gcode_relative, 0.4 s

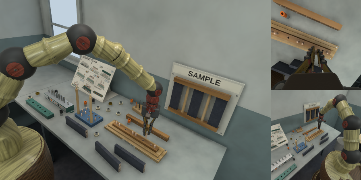R 539 -454 121, 0 1 -100, 22 -98 -1, 9. Base. Camera -219 -688 812, 80 35 -48, 44 -89 9

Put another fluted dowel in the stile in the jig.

G91 G1 X-4.8 Y-30.6 Z-24.9 A-0.2 B0.1 C3.3 S5.7
